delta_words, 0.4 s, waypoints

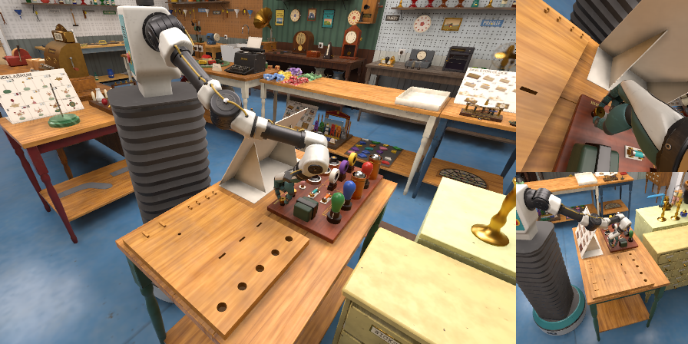R 99 569 763, 0 100 0, -66 0 75, 10, tips 16 30 124, 15 66 126, 7 45 70, -10 42 62, -21 41 56. Base. Camera 597, 1 51 86, 100 -1 0

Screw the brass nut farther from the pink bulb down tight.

R right 0 tipaway 0 open 5t501496500i499503500m500499501r500500500l500500500
